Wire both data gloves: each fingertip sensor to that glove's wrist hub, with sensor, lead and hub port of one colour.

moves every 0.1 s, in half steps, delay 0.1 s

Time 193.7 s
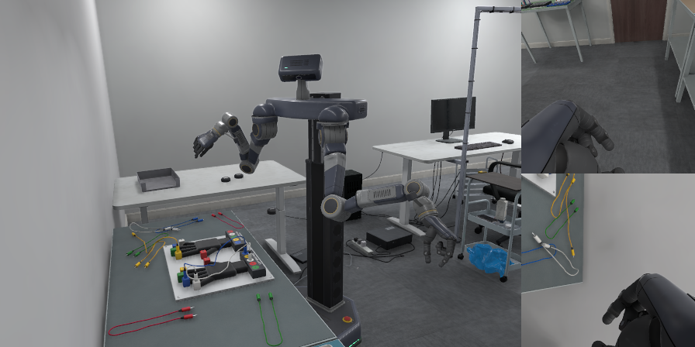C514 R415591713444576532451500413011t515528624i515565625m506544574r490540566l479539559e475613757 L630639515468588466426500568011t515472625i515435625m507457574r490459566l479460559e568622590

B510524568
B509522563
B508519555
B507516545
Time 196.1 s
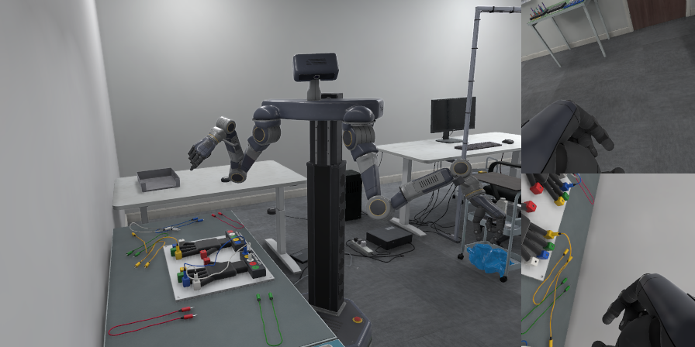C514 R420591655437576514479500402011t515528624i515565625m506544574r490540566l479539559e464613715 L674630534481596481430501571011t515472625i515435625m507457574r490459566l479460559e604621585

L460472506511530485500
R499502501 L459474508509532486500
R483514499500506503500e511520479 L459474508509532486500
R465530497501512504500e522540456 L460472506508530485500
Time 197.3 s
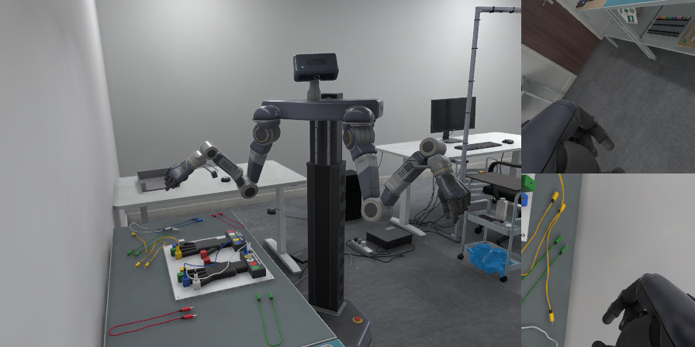C514 R391614652437569537449500414011t515528624i515565625m506544574r490540566l479539559e475628696 L645612538517598501496500600011t515472625i515435625m507457574r490459566l479460559e602623587

R417564488505524509500 L458472510498530483500
R417564491502524509500 L458470510497530481500e530508521
R420564491502522509500 L460472509495530483500e567512545
R423564491505520509500 L463478512497530484500e574506549
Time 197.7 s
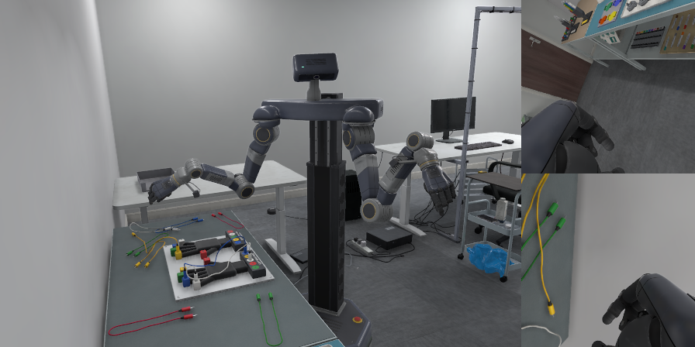C514 R373629650442564551434501425011t515528624i515565625m506544574r490540566l479539559e470626692 L636606540531595493519501598011t515472625i515435625m507457574r490459566l479460559e604624589

R425568494505522509500 L461478513495530486500e560500537
R427572496504522507500 L460476512492530485500e545496524
R435574499504518504500 L461474511492530485500e535494515
R445570504503514503500 L463474512492530485500e526492509
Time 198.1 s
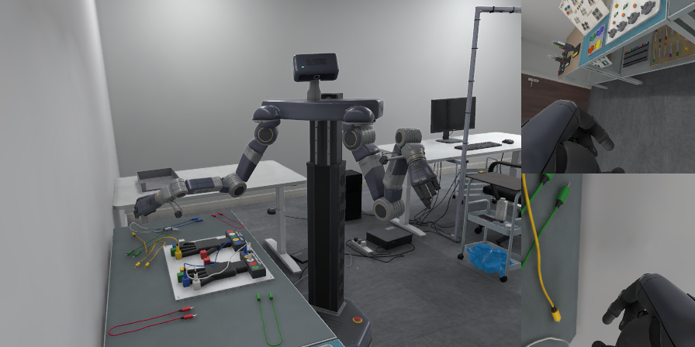C514 R357644648449558563423501437011t515528624i515565625m506544574r490540566l479539559e459621685 L627601542540590481542500591011t515472625i515435625m507457574r490459566l479460559e617625597

R463556509501510504500 L464474514489530485500e524492508
R480542510 L467474514489530485500e524492508
R491522508 L471476513489528488500e525490507
L475480509491526490500e525492507
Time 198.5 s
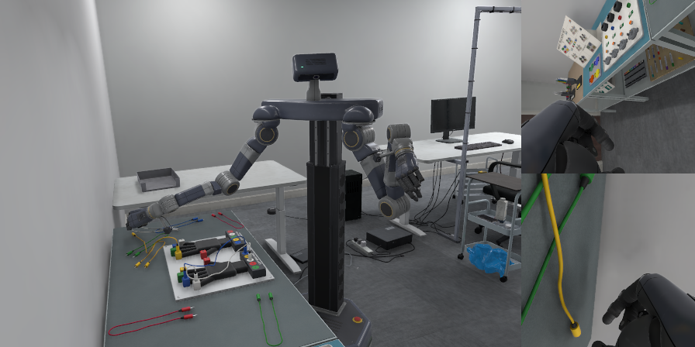C514 R348658650453556568418501443011t515528624i515565625m506544574r490540566l479539559e453617679 L619595544545582465561500579011t515472625i515435625m507457574r490459566l479460559e623623599

L481484506493522493500e521492508
R501498501 L487486506493514495500e515494508
L494492505496508498500
hold
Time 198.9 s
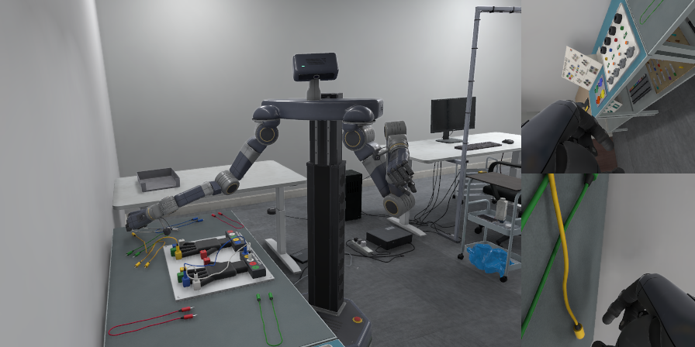C514 R348659650452556568418500443011t515528624i515565625m506544574r490540566l479539559e453617679 L614591544544577454573500569011t515472625i515435625m507457574r490459566l479460559e627621601

L503500500500500500500
hold
Rt500502500i500498500
R498508507499496501500t501505499i501495499m500500499
R494520514497490503500t500502500i500499500m500499500
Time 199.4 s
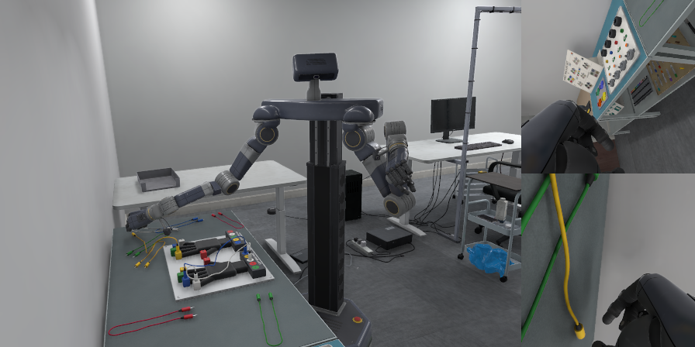C514 R348659650452556568418500443011t515528624i515565625m506544574r490540566l479539559e453617679 L614591545543576452574500567011t515472625i515435625m507457574r490459566l479460559e628621601

R493528517497488503500t501506498i501494498m500500499
R495528512497490503500t499499501i499501501m500500501
R498524507
R500520503500498500500t499497501i499503501
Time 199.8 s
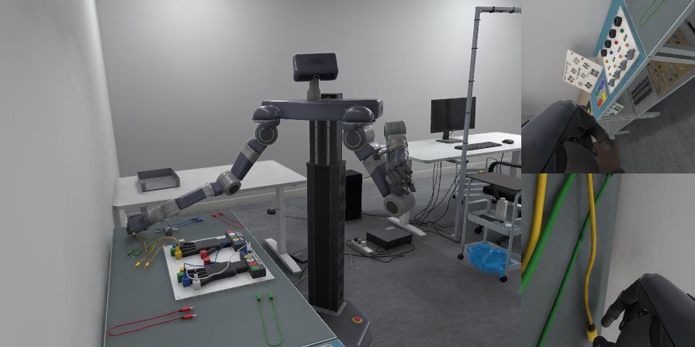C514 R346664653447556563422497437004t516533623i516560624m506543574r490540566l479539559e455618682 L614590545543576452574500567011t515472625i515435625m507457574r490459566l479460559e627621601

R501514501
R501510501
Rt502500500
Ri500501500
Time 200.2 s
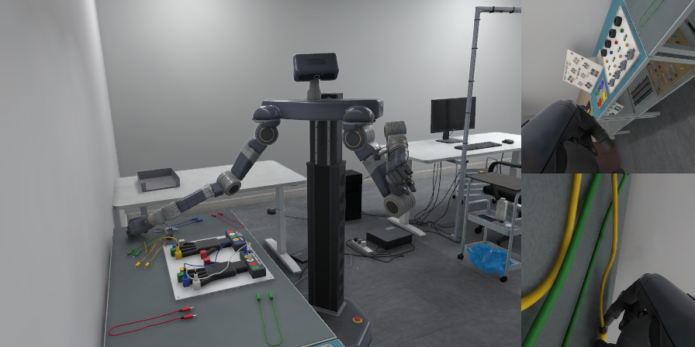C514 R345667653446556563423497436008t513530624i515563625m506543575r490540566l479539559e455618681 L614591545543577452574500567011t515472625i515435625m507457574r490459566l479460559e627621601

hold
Rt503500500
Rt502503500i500497500
R503510503t502505500i501496500
R505512503i501495500
Rt502506500i501494500
Rt502505500i501493500
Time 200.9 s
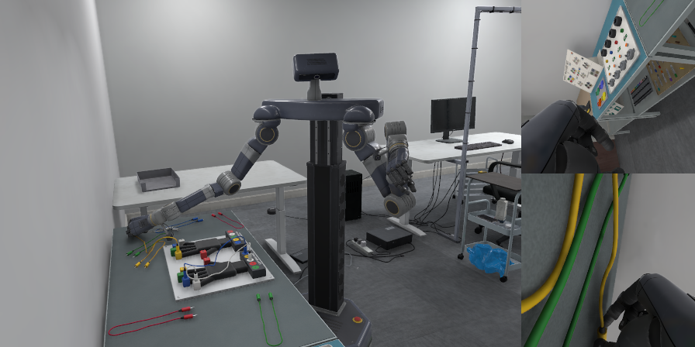C514 R345667653445555563423497436005t513533625i515562626m506543575r490540566l479539559e455618681 L614591544543577452574500567011t515472625i515435625m507457574r490459566l479460559e627621601

Rt501506500i501491499
Rt501506500i501489499
Rt501503499i501491498
Rt502508497i502486496m500500498r500500499l500501499
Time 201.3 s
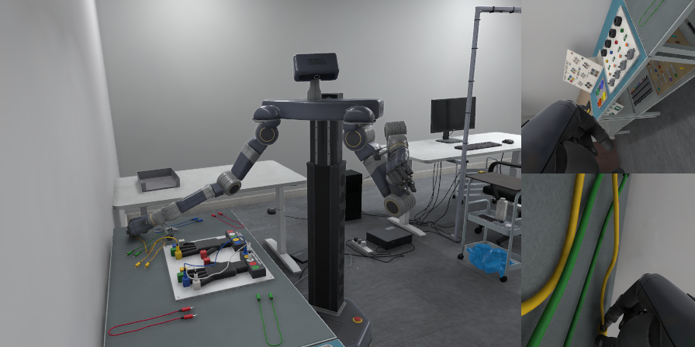C514 R346667653445555563423496436000t514537625i515560627m506543575r490540566l479539559e455618681 L614591544543577452574500567011t515472625i515435625m507457574r490459566l479460559e627621601

Rt503514495i504481493m500500497r500500497l501500497
Rt503516494i504478492m500500497
R505514506t502516494i504477491m500500497r500500497l501501497
Rm500500497r500500497l501501497
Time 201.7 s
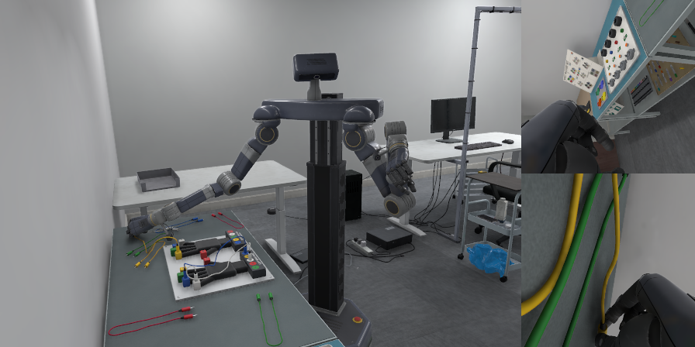C514 R345667652445555562423496436000t514538624i516560627m506544572r490540563l479539557e455618681 L614591544543577452574500567011t515472625i515435625m507457574r490459566l479460559e627621601

R505512506m500500497
R510502505m500500497r500500497l500500498
R515486502499500496500
R530466497495496494500i504478492m500500497r500501497l500500498e523514528
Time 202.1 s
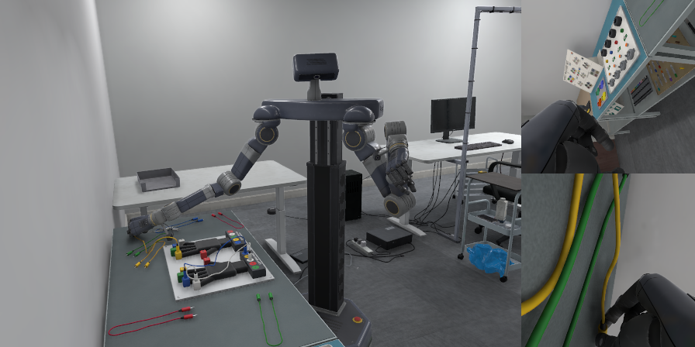C514 R346667653445556563423497436000t514538624i515559627m506544569r490540560l479540554e455619682 L614591544543577452574500567011t515472625i515435625m507457574r490459566l479460559e627621601

R546450491491490490500t502512497i503484495m500500497l500501498
R562450485485484484500t502511497i502486496m500500497r500501498
R573456480480482480500t503513496i501485495m500500497r500501499
R579462477480480478500t503516494i501484494m500501498r500501499l500501499
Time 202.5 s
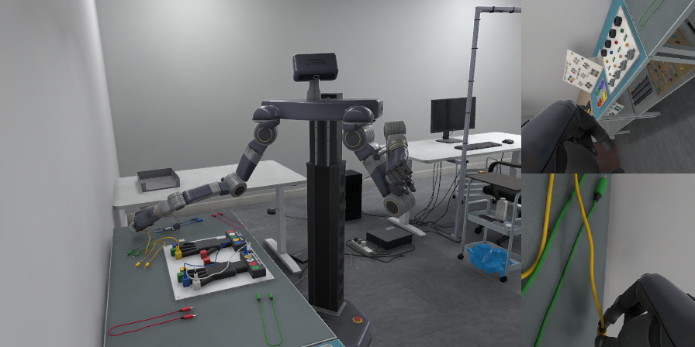C514 R355659650446564554428498431000t514536625i517557627m506544565r490541557l478541552e463623689 L614590545543576452574500567011t515472625i515435625m507457574r490459566l479460559e628621601

R579466477480478475500t503518494i502482493r500501499
R579470477482478473500t504519493i503481493r500501499e528510523
R582474478482480473500t503518494r499501499e524506518
R582476478483480472500
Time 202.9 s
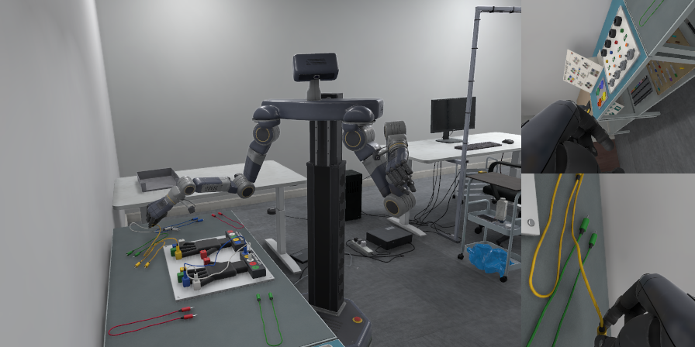C514 R373652644451580535440498420000t514536625i517557627m506545563r490542556l478542551e472627694 L614591545543576452574500567011t515472625i515435625m507457574r490459566l479460559e628621601

R581476476484480474500t503518494
R582478475486478472500
R581480476486478469500
R581480476488480468500
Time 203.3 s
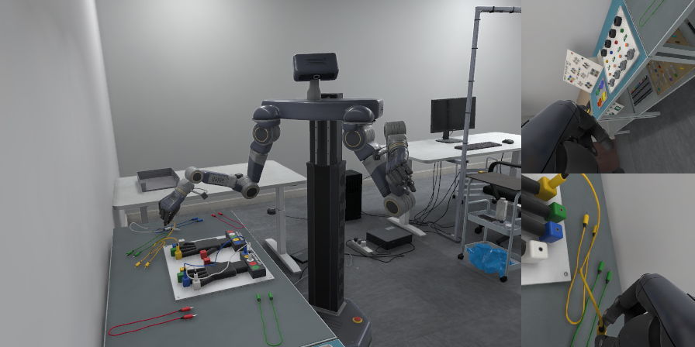C514 R391647638464591518453498412000t514537625i518557627m506545563r490542556l478542551e477628696 L614591545543576452574500567011t515472625i515435625m507457574r490459566l479460559e627621601

R581482476489480470500e497498505
R579482475489480470500t505518494i501481492r500501500
R579482475490480468500
R581484473493480468500
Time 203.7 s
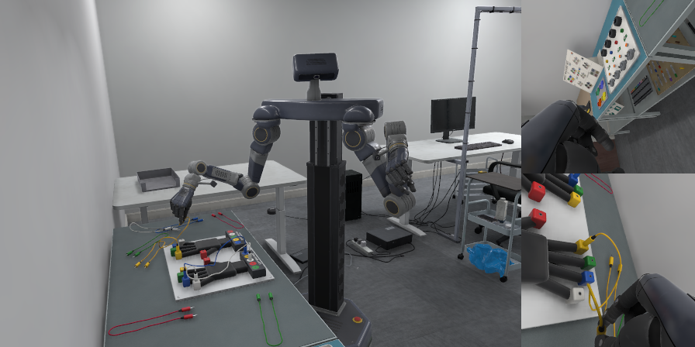C514 R409643631483598505467499406000t514537625i518557627m506545563r490543556l478542551e477628696 L614591545543576452574500567011t515472625i515435625m507457574r490459566l479460559e627621601

R579486475493480468500
R578486473493480468500
R578486473495478467500e485494498
R576488475496478469500t501514496i502487496e483494496
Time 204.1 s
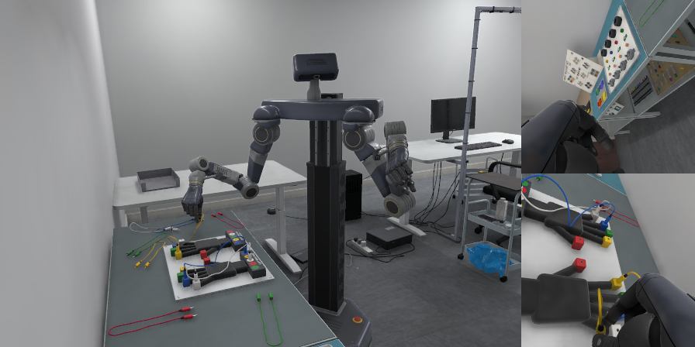C514 R428640625506600498482500402000t517536625i516557626m506545563r490543556l478542551e476628695 L614591544543576452574500567011t515472625i515435625m507457574r490459566l479460559e627621601

R575490473498480467500t500516495i502486495e486498491
R575492473498480467500t500512496i501490497e489498488
R572494473499480469500t499510497i501490497
R572498473502480469500l500500501
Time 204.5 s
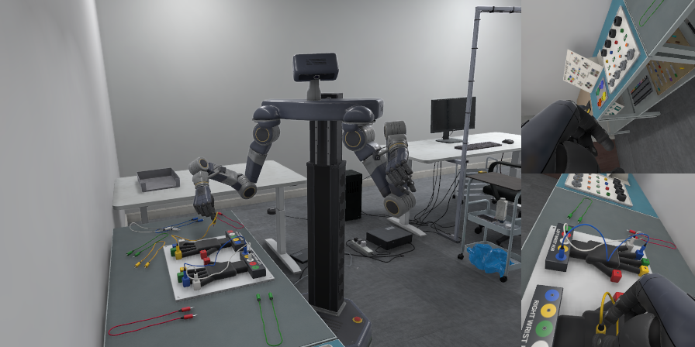C514 R445638619530595499498500400000t517536625i516558627m506545563r490543556l478542551e473627693 L614591545543576452574500567011t515472625i515435625m507457574r490459566l479460559e628621601

R568504474502480469500m500500501r500500501
R558520478502482472500l501500501
R546536483501486477500
R529544490502492487500
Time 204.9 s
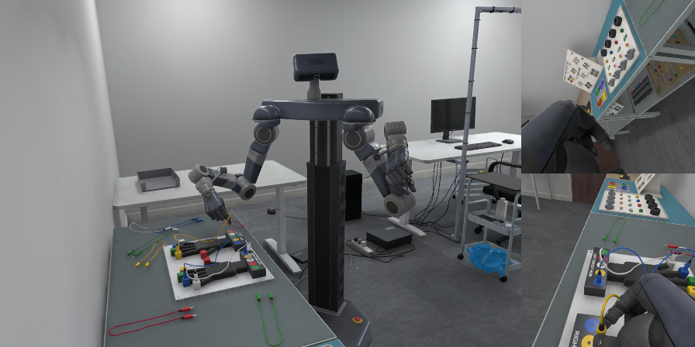C514 R461639613550586507513500401000t516536625i516558627m506545564r490543557l478542552e472628689 L614591544543577452574500567011t515472625i515435625m507457574r490459566l479460559e627621601

R510542499
R501526501
hold
hold
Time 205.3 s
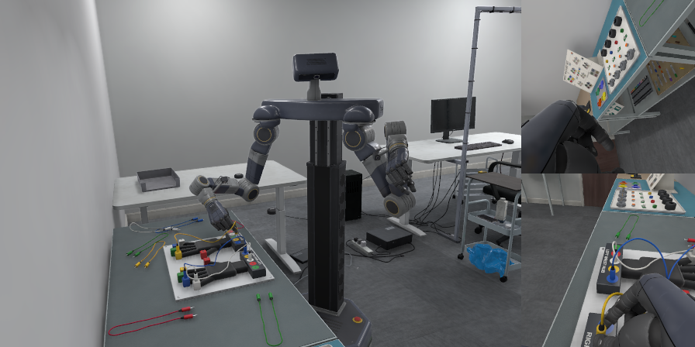C514 R465647612555583510517500401000t516536625i516558627m506545564r490543557l479542552e476629688 L614591544543577452574500567011t515472625i515435625m507457574r490459566l479460559e627621601

hold
hold
R498504504496500501500
R496506504491500502500
R497504503491500502500
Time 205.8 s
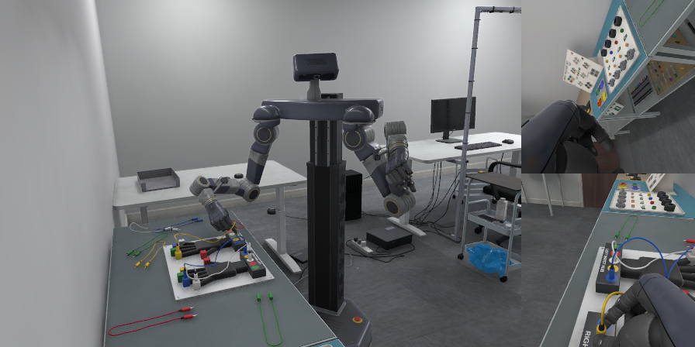C514 R464648612555583508517498401000t516536625i516558627m506545564r490543557l479542552e477630688 L614591544543577452574500567011t515472625i515435625m507457574r490459566l479460559e627621601

R497504503494500503500t499510497r500499500
R500502503
hold
hold
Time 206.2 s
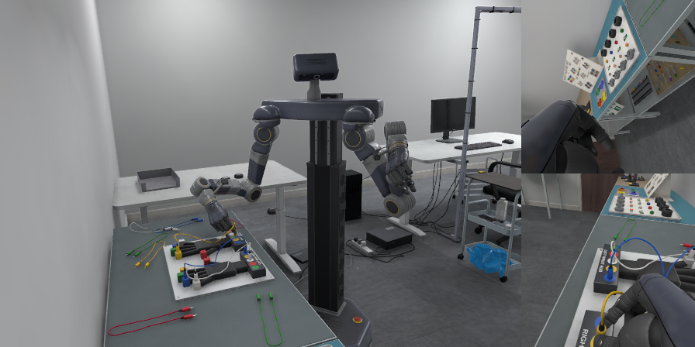C514 R464649612553584505517495402000t515536625i516558627m506545564r490542557l479542552e479630688 L614591544543577452574500567011t515472625i515435625m507457574r490459566l479460559e627621601

hold
R501502501503500500500t500513495i502486495
R501508501t500514495i503485495m500500499r500501499
R501510501503500500500l500500499
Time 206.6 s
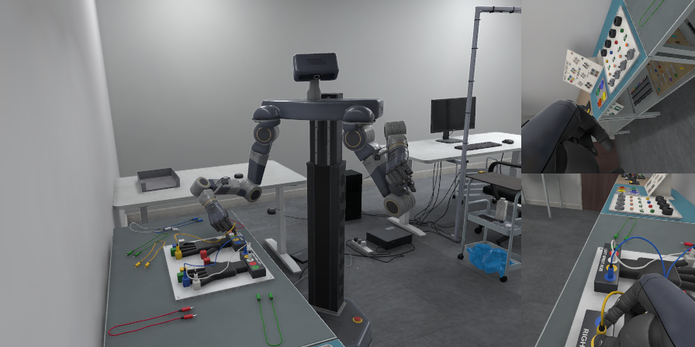C514 R464649612553584506517496401000t514536625i516558627m506545564r490542557l479542552e479630688 L614591544543577452574500567011t515472625i515435625m507457574r490459566l479460559e627621601

R500510500
R500510500
R501510501t501515495i501485495
R501510501t501517494i502482494
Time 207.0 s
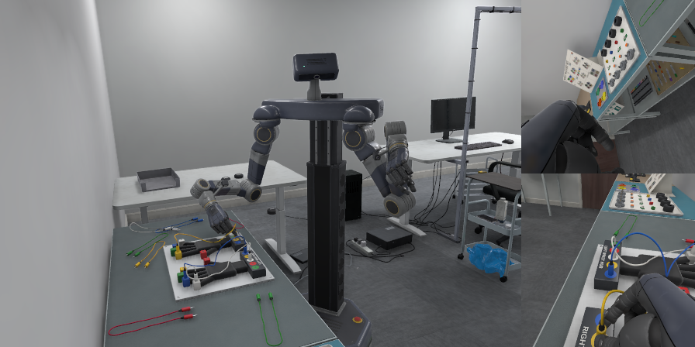C514 R464651612553584506517497401000t515537625i517557627m506545563r490543556l478542551e479630688 L614591545543577452574500567011t515472625i515435625m507457574r490459566l479460559e627621601

Rt502520493i503480492
R500500503t502522492i504477491
R500496503t502524490i503475489r500500499
Rt502522491i502478490
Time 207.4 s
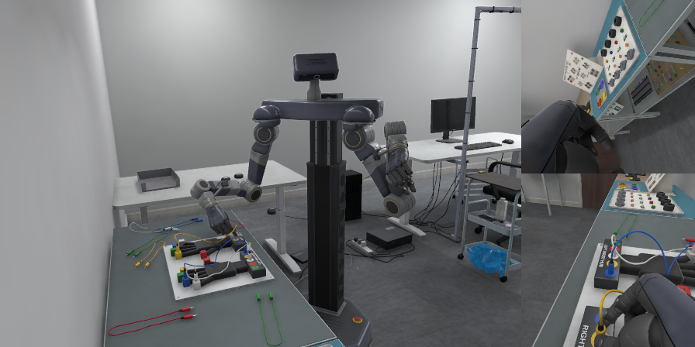C514 R464652612553584507517497401000t515537625i518557627m506545563r490543556l478542551e479630688 L614591544543577452574500567011t515472625i515435625m507457574r490459566l479460559e627621601

Rt502515495i502485495
Rt502514495i502486495
hold
Rt502510497i502489497
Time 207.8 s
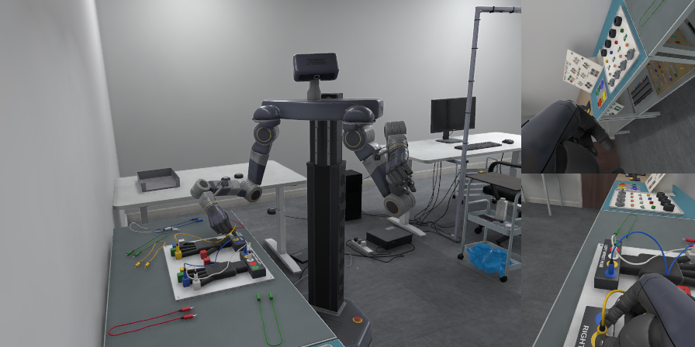C514 R464651612553584507517497401000t513537625i516558627m506545563r490543556l478542551e479630688 L614591544543577452574500567011t515472625i515435625m507457574r490459566l479460559e627621601

Rt501504499i501496499
Rt500499500i500501500
Rt500498500i500502500
R500498503t500497500i499503500
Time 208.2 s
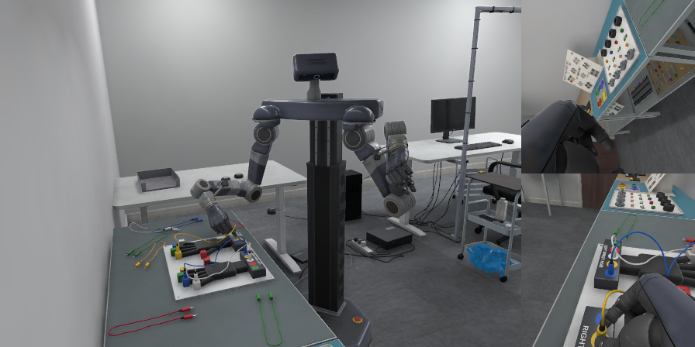C514 R464651612553584507517497401002t513535625i516559627m506545563r490543556l478542551e479630688 L614591544543576452574500567011t515472625i515435625m507457574r490459566l479460559e627621601

R501492501501500501500t500496500i499504500e488496505
R504486502503500500500t501496500i499504499m500498503r500498504l500499504
R504486502504500499500t501498500i500502499m500499507r500499504l500499503
R503488500i500500499m500499507r500498507l501498506
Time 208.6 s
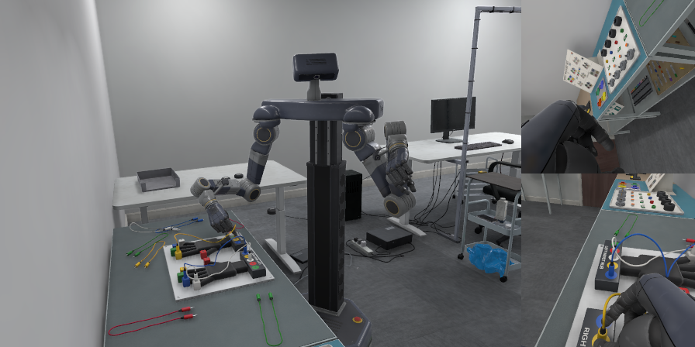C514 R464649612553584508517499401007t514531625i515563626m506544565r490542558l478541553e477630689 L614591545543577452574500567011t515472625i515435625m507457574r490459566l479460559e627621601

R503494500m500500503l500500503
R501500501t501501500m500500502r500500504l500500503
R501502501m500501503r500500502l500500502
Rr500500502
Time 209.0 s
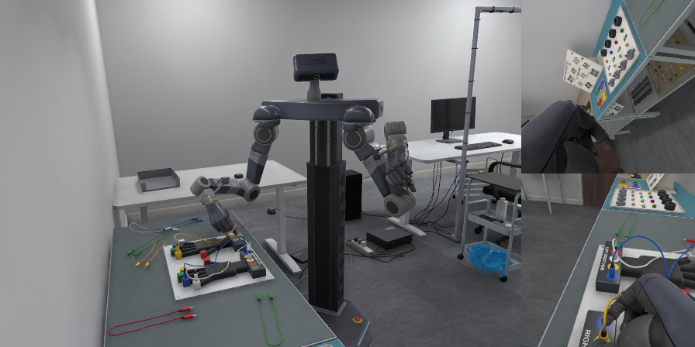C514 R465649612553584509517500401007t515531625i515563626m507543570r490541564l478540557e477630689 L614591544543577452574500567011t515472625i515435625m507457574r490459566l479460559e628621601

Rm500500502
Rm500500502r500500501l501500501
Rr500500501
R499500501
R497500503l500499501
hold
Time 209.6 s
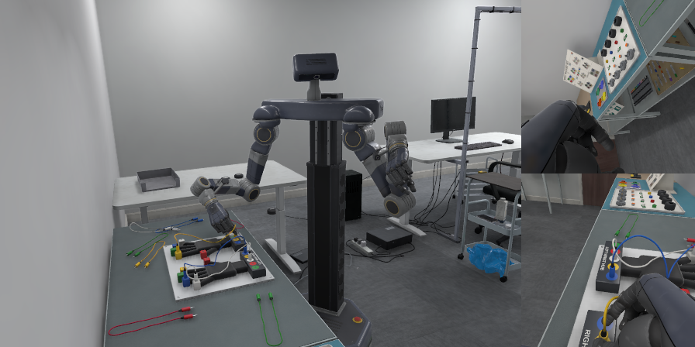C514 R464649611553584509517500401006t515532625i515563626m507544574r490541566l479540559e477630689 L614591544543577452574500567011t515472625i515435625m507457574r490459566l479460559e628621601

hold
hold
R500498500t500506500i501494500
hold
R501498501t500506500i501493500
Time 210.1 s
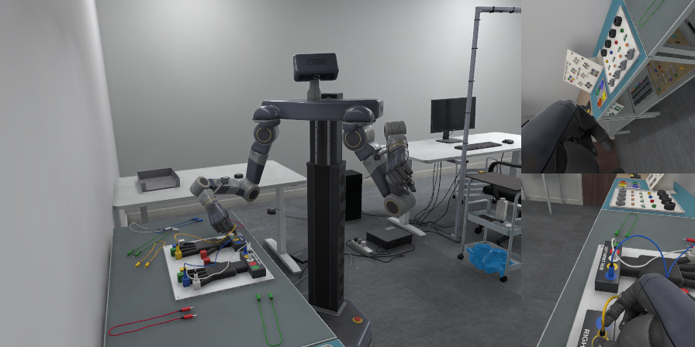C514 R464649611553584509517500401003t515534625i516560626m507544574r490540566l479539560e476629689 L614591544543577452574500567011t515472625i515435625m507457574r490459566l479460559e628621601

R501498501t500504500i501493500
Rt501505498i501494498
Rt500508497i501492497m500500498r500500498l500501498
R501504501t500510497i501492497m500500497r500500497l501500497
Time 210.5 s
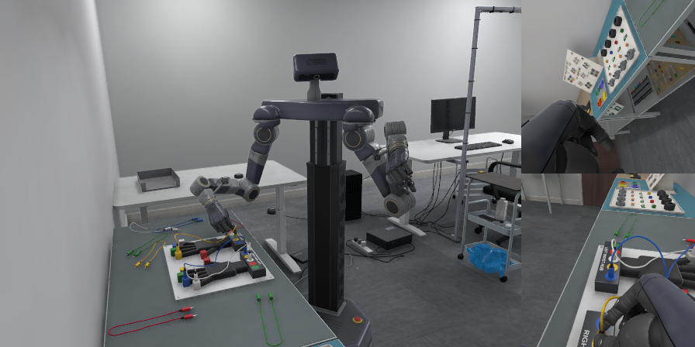C514 R464648611553584509517500401000t515537625i516556626m507544574r490540566l479539560e476629689 L614591544543577452574500567011t515472625i515435625m507457574r490459566l479460559e627621601

R501508501t500512497i501490497m500500497l501500497
R500512503501500501500i502489497m500500497r500500497l501500497
R500518503t500510497i502489497m500500497r500500497
R501520501m500500497
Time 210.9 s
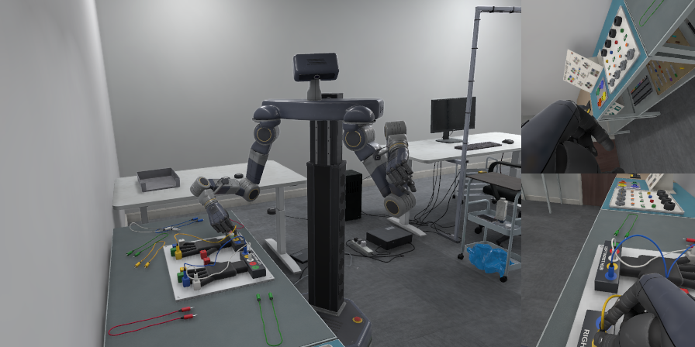C514 R464649611553584508516500401000t516539625i516556626m507544571r490540563l479539556e476629689 L614591545543577452574500567011t515472625i515435625m507457574r490459566l479460559e627621601

R500522503t498509497r500501499l500501499
Rt498510497m499500500l500501500
R501520504t498510497m500500501
Rr500500501l500500501
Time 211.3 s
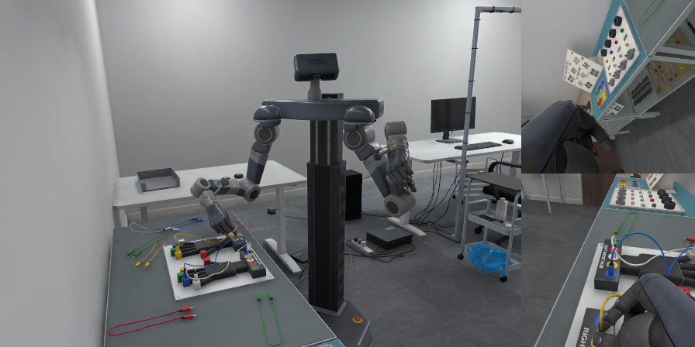C514 R464650611553584508517499401000t517538625i517555626m506544568r490541561l479540555e476629689 L614591545543577452574500567011t515472625i515435625m507457574r490459566l479460559e627621601

hold
Rm500500501
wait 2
R501508504
R501504504
R503500503
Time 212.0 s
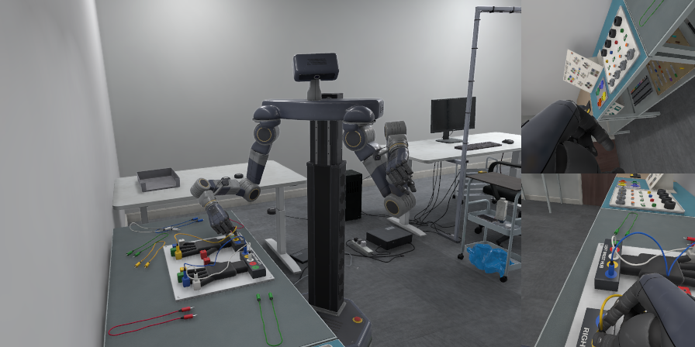C514 R464650611553584509517500401000t517538625i517555626m506544570r490541562l479540556e477630689 L614591545543577452574500567011t515472625i515435625m507457574r490459566l479460559e627621601

R503496503500500500500
hold
R500498503t501512496i502488496m500500499r499500499
Rt502513496i502487495m500500498r499501498l500500499
